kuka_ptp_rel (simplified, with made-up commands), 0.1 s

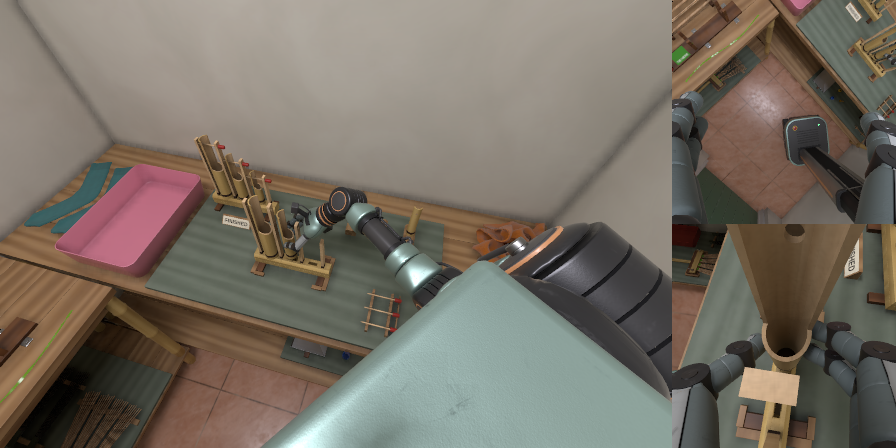R joints 12 18 77 54 -63 28, 590 -249 177, 48 50 -72, 75 -67 3, 28, tips 0 -22 145, 12 23 147, -12 23 146. L joints 35 113 113 -54 87 -74, 387 398 720, 39 -19 -90, -16 -98 14, 126, tips 0 75 145, 12 -74 147, -12 -74 147. Torso joints 902. Base. Head -38 52. Camera 112 -45 877, 49 -38 -78, -61 -79 0

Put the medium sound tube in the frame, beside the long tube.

R: PTP_REL {A1 0.04, A2 -0.05, A3 -0.34, A4 0.08, A5 0.18, A6 -0.28}
R: GRIP(14.0)
